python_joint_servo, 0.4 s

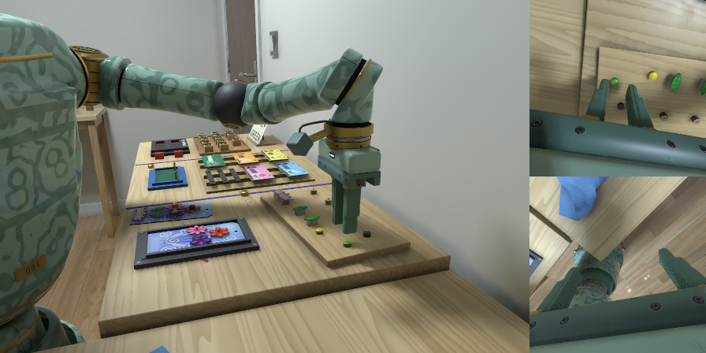R joints 162 59 -121 128 158 -109 96, 385 -256 1025, 0 0 -100, 0 -100 0, 110. L joints 90 17 -63 62 113 -129 -62, 648 147 855, -1 0 -100, -54 84 0, 25. Torso joints 198. Base. Camera 702 -398 1103, -30 90 -31, 95 30 -3
right.servo_j([2.828, 1.030, -2.115, 2.241, 2.758, -1.902, 1.681])
right.gripper.move(0.110)
left.servo_j([1.578, 0.292, -1.093, 1.084, 1.978, -2.257, -1.074])
left.gripper.move(0.025)
torso.move(0.198)
base.move(0.000, 0.000, 0.000)

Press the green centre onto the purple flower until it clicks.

left.servo_j([1.569, 0.282, -1.085, 1.063, 1.940, -2.235, -1.104])
